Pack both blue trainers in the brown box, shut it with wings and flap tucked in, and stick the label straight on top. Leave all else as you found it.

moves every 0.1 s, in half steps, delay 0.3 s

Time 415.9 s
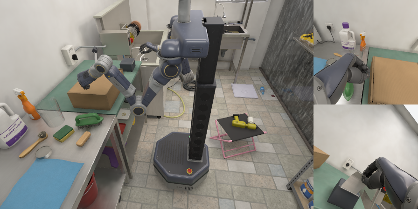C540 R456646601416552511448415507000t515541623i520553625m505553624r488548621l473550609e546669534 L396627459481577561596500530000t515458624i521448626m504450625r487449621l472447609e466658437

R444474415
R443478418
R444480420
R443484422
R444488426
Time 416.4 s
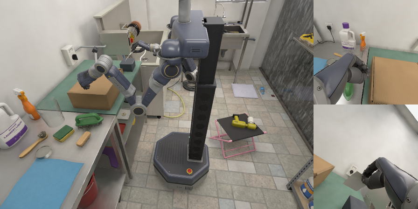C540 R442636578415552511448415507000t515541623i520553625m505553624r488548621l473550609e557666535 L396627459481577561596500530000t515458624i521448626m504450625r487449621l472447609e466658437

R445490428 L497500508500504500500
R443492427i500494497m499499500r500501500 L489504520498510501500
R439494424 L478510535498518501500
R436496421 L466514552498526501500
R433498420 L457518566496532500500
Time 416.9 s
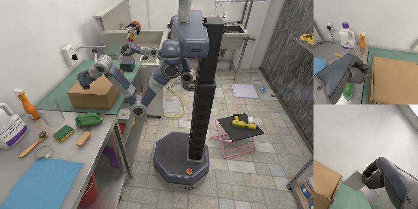C540 R426632557415552511449414507000t515541623i520553625m505553624r488548621l473550609e547670537 L395627459482577561596500529000t515458624i521448626m504450625r487449621l472447609e466658437

R431498421 L453518572494534501500
R431498421 L453518572496534502500
R432500422500502500500 L453518572496536502500
R433502424 L453520572496536502500
R434502426 L455518572496534502500
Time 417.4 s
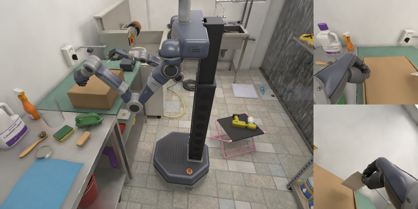C540 R408631535415552511448415507000t515541623i521552625m504554625r488549621l473550609e526673545 L385632474498579561600500504000t515458624i521448626m504450625r487449621l472447609e461653440

R442504436 L461516562496528502500
R456504453 L470510548496522502500
R475502472 L483506531498514501500
R493498488
hold
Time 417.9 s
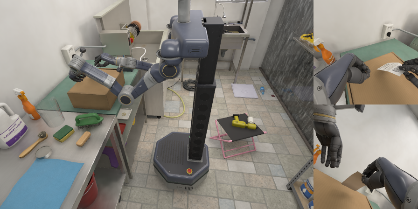C540 R389632515416552512448415507000t515541623i521552625m504554625r488549621l473550609e501669547 L373637493517581556596500472000t515458624i521448626m504450625r487449621l472447609e451643444

hold
R503500501
hold
hold
R501500502 L500498500
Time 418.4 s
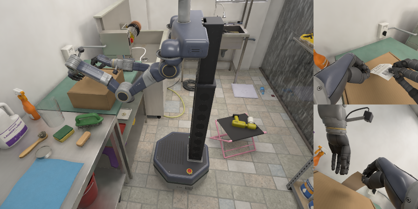C540 R385632511415552512448415507000t515541623i521552625m504554625r488549621l473550609e497667546 L371638497520582554594500466000t515458624i521448626m504450625r487449621l472447609e449639446

Rt501506498m501497499r500501500
Lt500498499
hold
hold
R504500498503506501500
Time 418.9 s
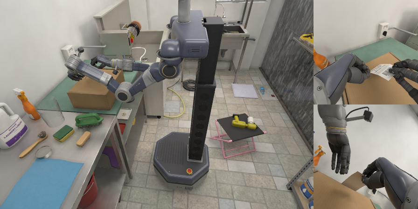C540 R385632511415552512448415507000t515541623i521552625m504554625r488549621l473550609e497667546 L370638496520582554594500466000t515458624i521448626m504450625r487449621l472447609e448639446

R506504498504512500500 L503500503
R511518495503512501500 L509504511
R518532497502508499500 L514508522
R523540497500504496500 L517510530
R525542498498502490500 L519512535t501497499
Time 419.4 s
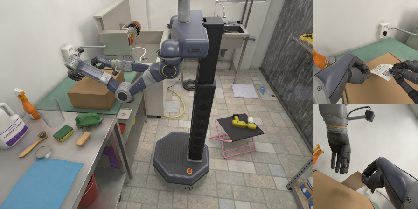C540 R385633511416552517449414508000t515541623i521552625m504553625r488550621l473550609e496667545 L370638497520582554594500466000t514458624i521449626m504450625r487449621l472447609e449639446

R525544498496500485500 L520512537
R523542497496500480500 L520512537
R516536497496500480500 L518512532
R510528498497500484500 L515508526
R506516499498500490500 L509504516
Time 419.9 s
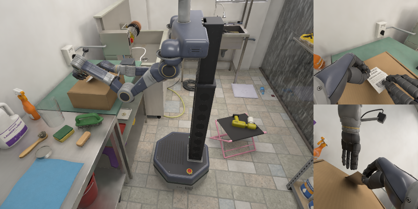C540 R391644511421558519443418511000t515541623i521552625m504553625r488550621l473550609e502669544 L374641505520582554594500466000t515458624i521448626m504450625r487449621l472447609e451642449

hold
R503500501
hold
hold
hold
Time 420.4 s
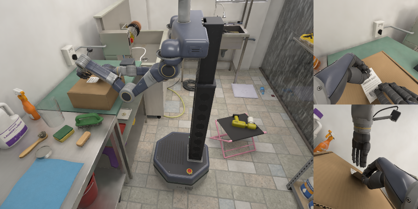C540 R393651510428567518434426513000t515541623i521552625m504553625r488550621l473550609e503669544 L377644510520582554594500466000t515458624i521448626m504450625r487449621l472447609e453644451

R503496501
hold
hold
hold
L505510511
